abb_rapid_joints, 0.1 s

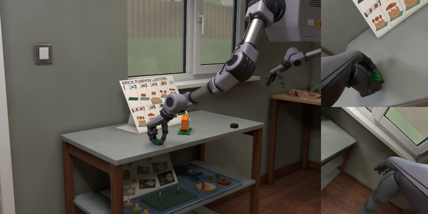R joints -41 68 124 17 -40 54, 364 -428 198, 0 0 -100, 100 0 0, 96, tips 15 -12 123, 26 105 124, 5 106 125, -16 106 122, -40 102 103. L joints -23 42 82 36 -24 13, 327 572 18, 0 0 -100, -98 -21 0, 25, tips 14 -26 124, 22 -67 125, 5 -67 125, -11 -40 61, -27 -38 56. Torso joints 657. Base. Camera -910 1601 477, 75 -63 -18, -64 -77 0
T_ROB_R: MoveAbsJ [-41.1,67.6,123.7,17.5,-39.6,53.6], vmax, fine, tool0;
T_ROB_R: g_MoveTo 96.0;
T_ROB_R: Set_thumb [15.0,-12.0,123.1];
T_ROB_R: Set_index [25.9,105.4,124.4];
T_ROB_R: Set_middle [5.0,106.3,125.3];
T_ROB_R: Set_ring [-16.1,106.2,121.7];
T_ROB_R: Set_little [-39.7,102.0,103.2];
T_ROB_L: MoveAbsJ [-23.3,42.3,82.2,36.3,-24.4,12.7], vmax, fine, tool0;
T_ROB_L: g_MoveTo 25.3;
T_ROB_L: Set_thumb [14.0,-26.5,123.8];
T_ROB_L: Set_index [22.2,-66.6,125.2];
T_ROB_L: Set_middle [5.0,-66.8,124.7];
T_ROB_L: Set_ring [-11.4,-40.3,61.3];
T_ROB_L: Set_little [-27.1,-37.6,55.6];
Set_torso [656.7];
Set_base [0.0,0.0,0.0];

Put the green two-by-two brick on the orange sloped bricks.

T_ROB_R: MoveAbsJ [-40.8,67.3,123.7,17.7,-39.8,53.1], vmax, fine, tool0;
T_ROB_L: MoveAbsJ [-24.7,43.8,83.8,35.7,-24.5,15.1], vmax, fine, tool0;
T_ROB_L: g_MoveTo 10.7;
T_ROB_L: Set_thumb [18.0,-56.4,112.8];
T_ROB_L: Set_index [21.2,-50.6,120.2];
T_ROB_L: Set_middle [5.0,-51.8,118.7];
T_ROB_L: Set_ring [-11.4,-40.3,58.3];
T_ROB_L: Set_little [-27.1,-37.6,53.6];
Set_base [0.0,-0.2,0.0];
